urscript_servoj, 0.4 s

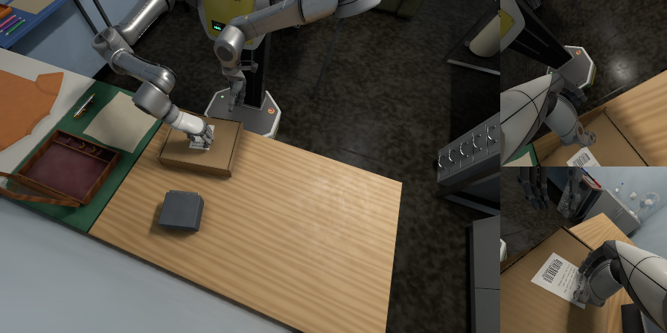R joints 76 29 -57 90 97 -70 -30, 628 76 86, 2 0 -100, -18 98 0, 35, tips 14 25 134, 25 76 135, 6 77 136, -11 77 131. L joints 119 62 -108 141 108 -59 -88, 466 158 127, 56 2 -83, 83 4 56, 66, tips 12 -10 134, 25 -92 136, 7 -92 135, -12 -93 131. Torso joints 581. Base. Camera 996 400 812, -40 -13 -90, -34 94 1
servoj([1.3216, 0.5128, -0.9997, 1.5699, 1.6916, -1.2153, -0.5307]) # right
rq_move(169) # right
set_thumb([0.014, 0.025, 0.134]) # right
set_index([0.025, 0.076, 0.135]) # right
set_middle([0.006, 0.077, 0.136]) # right
set_ring([-0.011, 0.077, 0.131]) # right
servoj([2.0839, 1.0878, -1.8833, 2.4685, 1.8918, -1.0343, -1.5294]) # left
rq_move(92) # left
set_thumb([0.012, -0.010, 0.134]) # left
set_index([0.025, -0.092, 0.136]) # left
set_middle([0.007, -0.092, 0.135]) # left
set_ring([-0.012, -0.093, 0.131]) # left
set_torso([0.581])
set_base([0.000, 0.000, 0.0000])

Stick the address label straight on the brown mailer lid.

servoj([1.2980, 0.5285, -1.0072, 1.6226, 1.6732, -1.2007, -0.5030]) # right
rq_move(167) # right
set_thumb([0.014, 0.025, 0.135]) # right
set_index([0.025, 0.077, 0.135]) # right
servoj([2.1305, 1.2254, -1.9071, 2.5174, 1.9521, -1.0867, -1.6627]) # left
rq_move(88) # left
set_thumb([0.012, -0.009, 0.134]) # left
set_index([0.025, -0.093, 0.136]) # left
set_ring([-0.012, -0.094, 0.131]) # left
set_base([0.000, 0.000, 0.0001])
